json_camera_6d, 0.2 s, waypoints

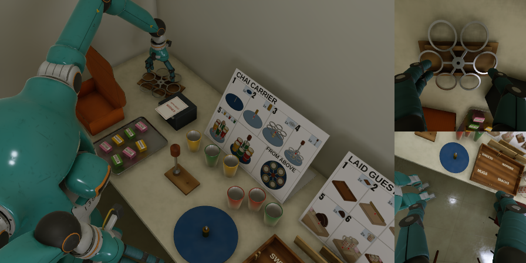R -145 265 803, 35 42 84, 85 23 -47, 126, tips 0 -75 146, 12 74 147, -12 74 147. L -158 -254 1628, 0 64 77, 82 44 -37, 106, tips 0 62 146, 12 -61 146, -12 -61 147. Base. Camera 1894, 1 -65 -76
{"right": {"position": [-0.145, 0.265, 0.803], "rotation": [0.391, -0.877, 0.281, 0.852, 0.228, -0.472], "gripper": 0.126, "thumb": [0.000, -0.075, 0.146], "index": [0.012, 0.074, 0.147], "middle": [-0.012, 0.074, 0.147]}, "left": {"position": [-0.158, -0.254, 1.628], "rotation": [0.571, -0.630, 0.526, 0.821, 0.437, -0.367], "gripper": 0.106, "thumb": [0.000, 0.062, 0.146], "index": [0.012, -0.061, 0.146], "middle": [-0.012, -0.061, 0.147]}, "base": [0.000, 0.000, 0.000]}

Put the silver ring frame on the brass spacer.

{"right": {"position": [-0.145, 0.266, 0.803], "rotation": [0.391, -0.877, 0.281, 0.852, 0.229, -0.471], "gripper": 0.126, "thumb": [0.000, -0.075, 0.146], "index": [0.012, 0.074, 0.147], "middle": [-0.012, 0.074, 0.147]}, "left": {"position": [-0.164, -0.236, 1.658], "rotation": [0.577, -0.630, 0.520, 0.817, 0.439, -0.374], "gripper": 0.094, "thumb": [0.000, 0.054, 0.147], "index": [0.012, -0.054, 0.148], "middle": [-0.012, -0.054, 0.148]}, "base": [0.000, 0.000, 0.000]}
